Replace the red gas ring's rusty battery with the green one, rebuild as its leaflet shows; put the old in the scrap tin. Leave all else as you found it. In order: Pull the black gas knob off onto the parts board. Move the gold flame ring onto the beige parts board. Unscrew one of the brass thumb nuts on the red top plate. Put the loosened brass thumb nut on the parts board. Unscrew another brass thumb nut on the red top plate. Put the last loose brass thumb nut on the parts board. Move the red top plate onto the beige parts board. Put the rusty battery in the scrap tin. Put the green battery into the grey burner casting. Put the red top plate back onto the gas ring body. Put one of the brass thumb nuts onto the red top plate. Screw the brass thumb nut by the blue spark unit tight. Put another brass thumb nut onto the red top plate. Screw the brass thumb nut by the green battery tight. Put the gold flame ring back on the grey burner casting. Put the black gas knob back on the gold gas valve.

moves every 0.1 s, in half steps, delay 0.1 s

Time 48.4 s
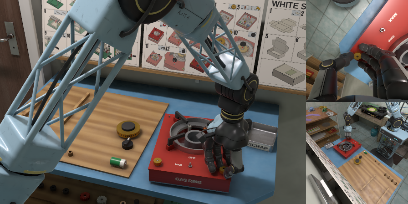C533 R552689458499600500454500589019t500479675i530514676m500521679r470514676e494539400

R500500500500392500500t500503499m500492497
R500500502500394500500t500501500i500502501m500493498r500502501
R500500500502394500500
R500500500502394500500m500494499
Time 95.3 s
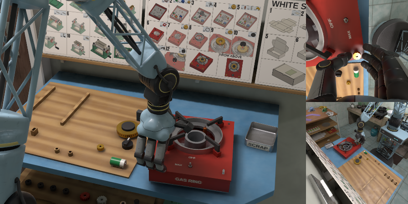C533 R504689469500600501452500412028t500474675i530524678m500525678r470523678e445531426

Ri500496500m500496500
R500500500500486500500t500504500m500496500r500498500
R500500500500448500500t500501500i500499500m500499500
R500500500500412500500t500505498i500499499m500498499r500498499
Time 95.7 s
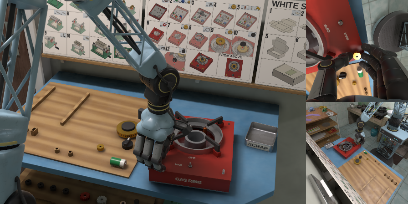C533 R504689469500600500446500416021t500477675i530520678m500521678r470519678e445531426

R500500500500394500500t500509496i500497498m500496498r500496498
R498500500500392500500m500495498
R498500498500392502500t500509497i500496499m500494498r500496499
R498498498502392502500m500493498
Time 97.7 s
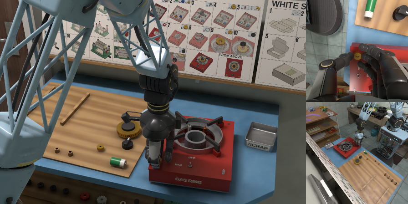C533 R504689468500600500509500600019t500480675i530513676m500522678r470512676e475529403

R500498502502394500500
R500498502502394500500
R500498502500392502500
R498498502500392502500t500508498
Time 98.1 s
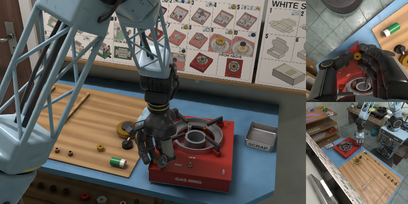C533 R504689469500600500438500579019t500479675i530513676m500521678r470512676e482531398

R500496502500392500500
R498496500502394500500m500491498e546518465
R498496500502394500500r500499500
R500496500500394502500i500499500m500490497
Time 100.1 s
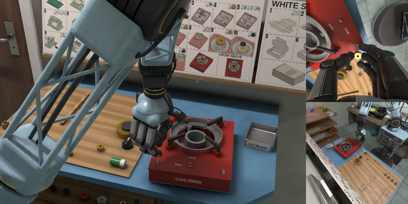C533 R500678473500600501428500430018t500481675i530513676m500522679r470511676e496536383

R439500555500582500500e456488563
R439500555500582500500t500507498
R439498555500582500500r500501500
R441498555500582500500t500506498i500501500m500488496
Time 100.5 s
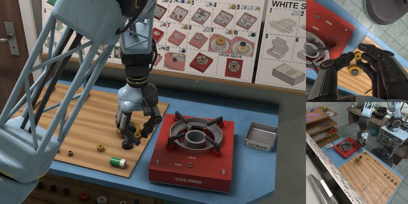C533 R488677483500600500402500480018t500481675i530511676m500522679r470510676e486533395

R441498553500584500500i500501501m500490497r500501501
R439500553500584500500t500505498r500501501
R439502555500582500500m500489497
R439500555500582500500m500491497
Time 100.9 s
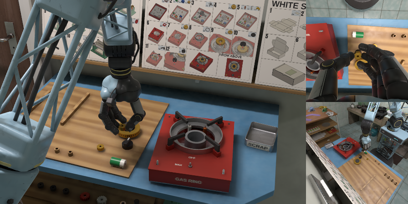C533 R476676494500600500408500538018t500481675i530512677m500522679r470511677e476532407

R441498555500584500500t500504499i500501500r500501500
R441500555502584498500
R439500555502582498500t500503499e456508547
R441502553500584500500i500501500m500491497
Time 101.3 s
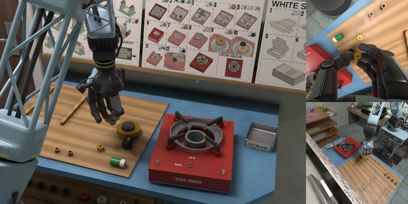C533 R464676506500600500445500583019t500480676i530513677m500522679r470512677e466532418

R446508548500586500500
R448520546500582500500t500506498m500490497
R457554538502558500500t500507498i500499500r500499500
R469592527502532500500t500508498m500490497
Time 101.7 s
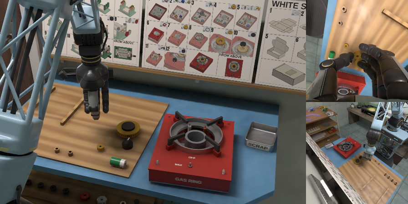C533 R452678516500600499500501600019t500479676i530514677m500521679r470512677e457535428

R486604514502512500500
R495592505502504500500t500507498
R502568498t500504498m500491497
R502548498t500503499i500501500m500492497r500501500
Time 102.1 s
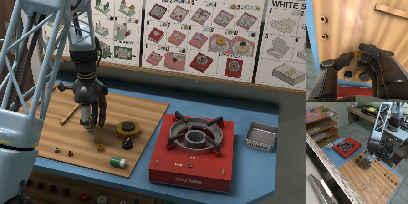C533 R448697520500600500516500599018t500480676i530513677m500522679r470511677e456544441

R500524498t500502500i500502501m500493498r500502501
Rt500502499
Rt500502499
Rt500501499i500502500m500495498r500502500
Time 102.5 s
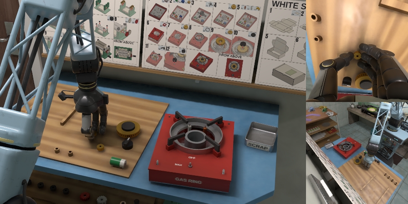C533 R448703520500600500515500599019t500479676i530514677m500522679r470513677e456547445

Rm500495499
Rt500501500i500501500m500498500r500501500
Rt500501500i500499500m500501500r500499500
Rt500501500i500499500r500499500
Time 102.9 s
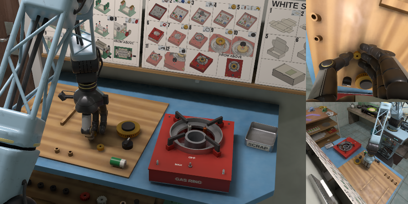C533 R448703520500600500515499599020t500478676i530516677m500521679r470514677e456547445

Rt500499500i500501500m500501500r500501500
R500490500m500501500
R500470500t500498500i500502500m500502500r500502500
R500438500t500495500i500505500m500505500r500505500
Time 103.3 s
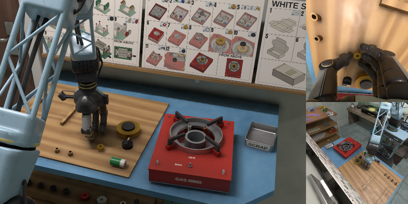C533 R448702520500600500515500599023t500477676i530516678m500523679r470515677e456545443

R502410500t500493499i500510500m500507499r500512500
R508396497498508500500t500498499i500505500m500501499r500506500
R521398489498520500500t500497500i500506501m500502500r500507501e495456438
R543424476498546500500t500495500i500506501m500504500r500507501
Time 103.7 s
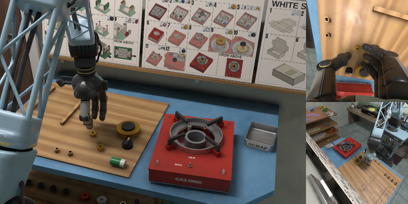C533 R449684519501600500519500598032t500472676i530523678m500527678r470523677e454536432

R571458458500578500500t500492500i500510500m500508500r500510500
R587486447500600500500t500489500i500511500m500510500r500511500
R595494442500608500500t500488500i500512500m500511500r500512500
R597496442500608498500t500488500i500512500m500512500r500512500
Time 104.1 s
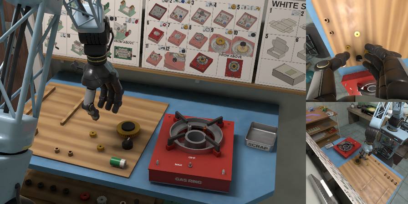C533 R461676512501600501561499580045t500466676i530532678m500534678r470532678e453532425

R595496442500608498500t500488500i500512500m500512500r500512500
R595496442500608498500t500487500i500512500m500512500r500512500
R597496442500608498500t500487500i500512500m500512500r500512500
R597498442498608498500t500487500i500512500m500512500r500512500e507496489
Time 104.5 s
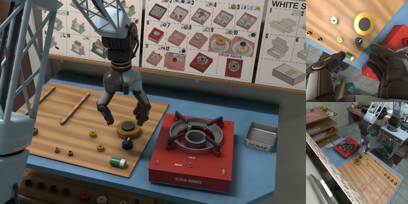C533 R480675500501600500599499515072t500452676i530546678m500548678r470546678e451529419

R595496444498606498500t500487500i500512500m500512500r500512500e509498493
R597496444498606498500t500487500i500512500m500512500r500512500e510500497
R595496444499606496500t500487500i500512500m500512500r500512500e508502501
R595498442497608496500t500491500
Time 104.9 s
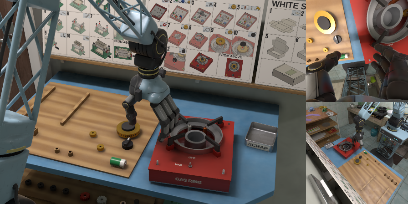C533 R502674487500600499576499435105t500436676i530562678m500564679r470562678e454528418

R595496442498608498500m500503500
R593496444498602498500
R586498448498596498500
R569504458498576498500
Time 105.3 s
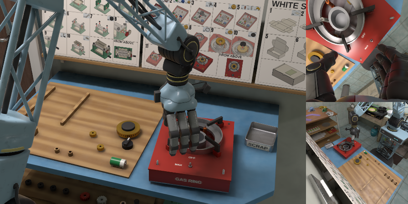C533 R519674477500600498520498402116t500430676i530568678m500569679r470568678e456529419

R545516473500550498500
R520520487500524498500
hold
R502502500
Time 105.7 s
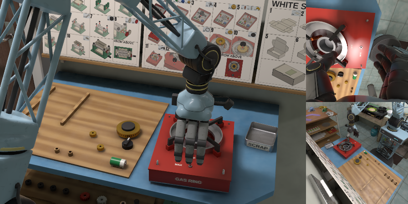C533 R529676471499600498480498402117t500429676i530568678m500569679r470568678e459532422

hold
hold
hold
hold
R498518500
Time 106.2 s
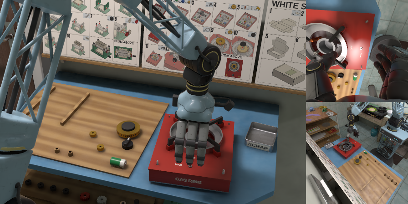C533 R530676471500600498480498402117t500429676i530568678m500569679r470568678e459532422

R498540500
R500562500
R502570502
R500562500
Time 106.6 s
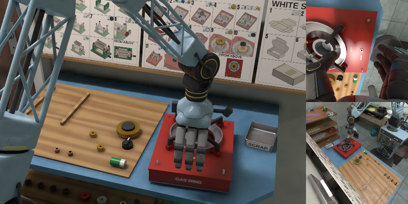C533 R530683471499600498480497402117t500429676i530568678m500569679r470568678e461535426

R500548500t500503500i500499500r500499500
R500524500t500506500i500496500m500496500r500495500
R500508500t500509500i500492500m500493500r500492500
Rt500499500i500490500m500490500r500489500
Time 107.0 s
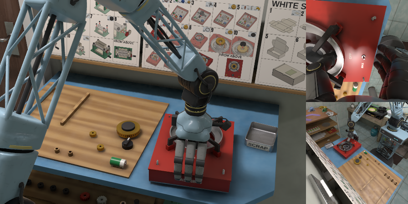C533 R530694471499600497480497402114t500431676i530567678m500568679r470567678e465539431

Ri500501500m500490500r500501500
Rt500504500i500499500m500501500r500499500
Rt500522500i500493500m500496500r500493500
Rt500540497i500481500m500486500r500481500
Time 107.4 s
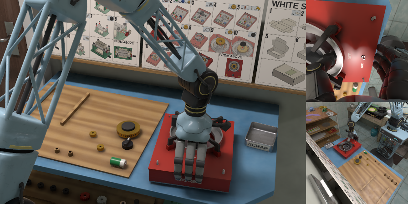C533 R530694471500600498480498402109t500431676i530564678m500564678r470564678e465539431

Rt500551492i500474499m500476499r500474499
Ri500473499r500473499
Rt500551491i500470498m500473499r500470498
hold
hold
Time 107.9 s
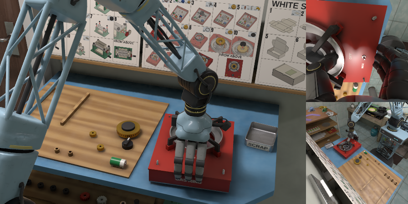C533 R530694472500600498480498402105t500435676i530563678m500563678r470563678e465539431

hold
R500486500502500500500
R500470498504500499500e494482475
R500454498e489474465
R496446503506500499500
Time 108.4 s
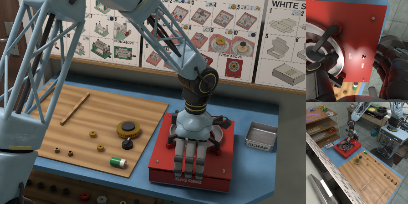C533 R530691471500600498480498402105t500435676i530563678m500563678r470563678e464538429

R482442513
R461442524
R429456542504502497500
R403478558
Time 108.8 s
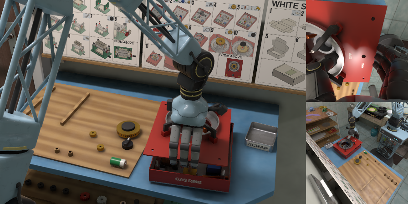C533 R522679476500600499479499402105t500435676i530563678m500563678r470563678e456532424

R384494569504502499500
R379496572504502499500
R379494574504504499500
R377496574
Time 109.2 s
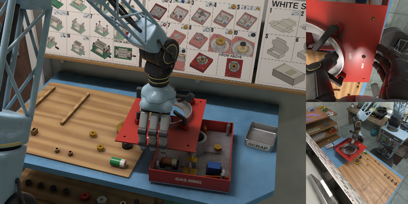C533 R498679490500600498477498403105t500435676i530563678m500563678r470563678e444531427

R377496574506502499500
R377496572506502499500e453500509
R377494572506504499500
R381496569
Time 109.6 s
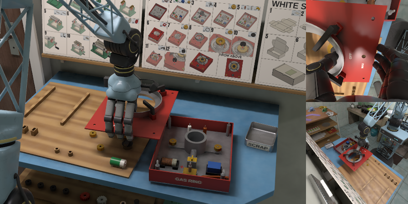C533 R473679504500600498475498403105t500435676i530563678m500563678r470563678e433532431

R396496561506502501500
R414496550
R428494545506502499500e445512514
R426494545e424516517
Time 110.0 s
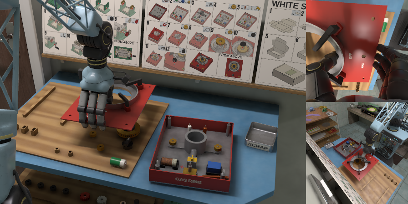C533 R456679515500600498473498404105t500435676i530563678m500563678r470563678e426534434

R420496546506502499500e412522519
R422496545e413524516
R422496547506502499500e409530515
R414494552e403534516
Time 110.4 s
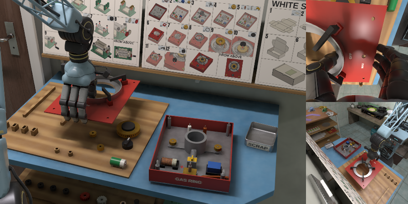C533 R440679524499600498472498404105t500435676i530563678m500563678r470563678e409539439

R409496555506502497500e395542515
R405496558506502497500e387552514
R399496559e378566511
R399502559506502499500e380576511
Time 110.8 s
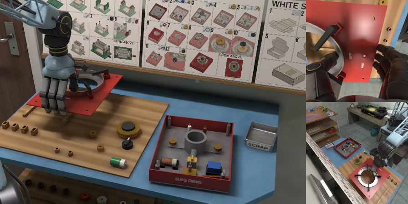C533 R421679535500600498470498405105t500435676i530563678m500563678r470563678e388549444

R407512556e391582511
R418524550506504499500e401588514
R443554536e428578518
R468584519
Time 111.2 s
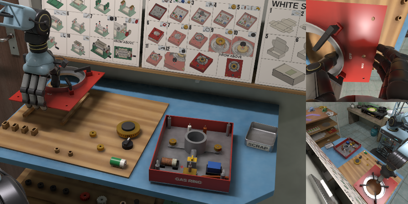C533 R402683546499600498468498405105t500435676i530563678m500563678r470563678e366567447

R493588505
R502566500
R504542497504500499500
R504528499502500500500
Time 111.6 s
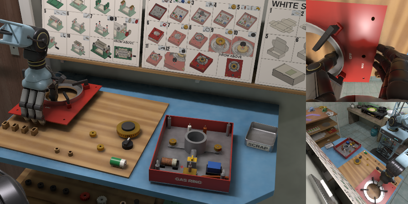C533 R400699548499600498468498405105t500435676i530563678m500563678r470563678e361578453

R504516499502500500500
hold
hold
hold
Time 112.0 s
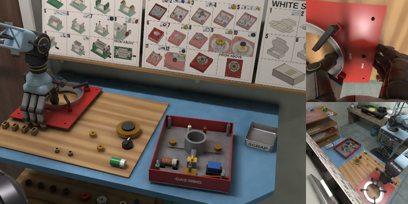C533 R400702548499600499469499405105t500435676i530563678m500563678r470563678e362579454

hold
R500496500502500500500
hold
hold
hold
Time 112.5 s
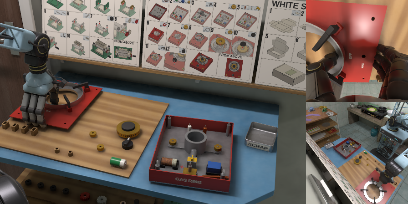C533 R400702548499600499469499405105t500435676i530563678m500563678r470563678e361579454

Rt500549493i500472499m500474499r500472499
R502502500498500500500t500524499i500486500m500488500r500486500
Rt500499500i500500501m500500501r500500501
Ri500501500m500501500r500501500
R500498500
